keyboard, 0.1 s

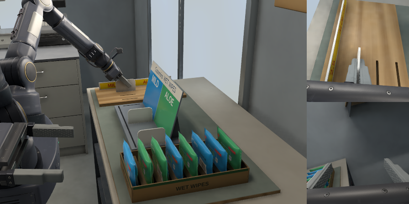R -164 311 528, 100 7 6, 5 14 -99, 110. L -127 552 1556, 65 75 17, 25 0 -97, 3. Base. Camera 611, -1 38 92, 100 2 0

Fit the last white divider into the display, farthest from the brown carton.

L> d1 r11 s2 x3
